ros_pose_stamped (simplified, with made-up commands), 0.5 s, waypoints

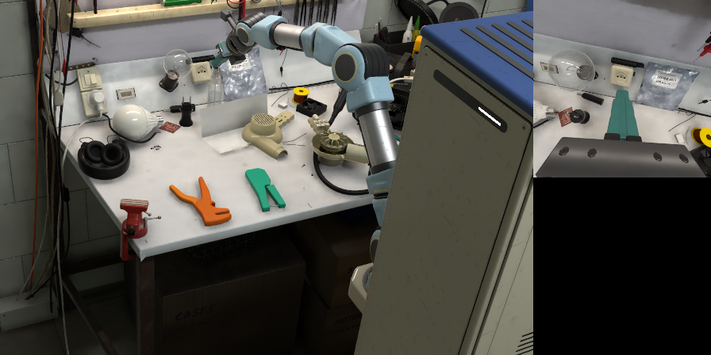R 261 -921 908, 8 -69 -72, -99 -12 1, 0. Camera 1053 852 1903, -40 -72 -57, -90 43 8
pose: {position: {x: 0.2607, y: -0.9211, z: 0.9078}, orientation: {x: 0.695, y: -0.613, z: 0.280, w: 0.251}}
gripper: {position: 0.0000}

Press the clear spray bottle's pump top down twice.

pose: {position: {x: 0.2596, y: -0.9189, z: 0.8811}, orientation: {x: 0.696, y: -0.615, z: 0.275, w: 0.247}}
gripper: {position: 0.0003}
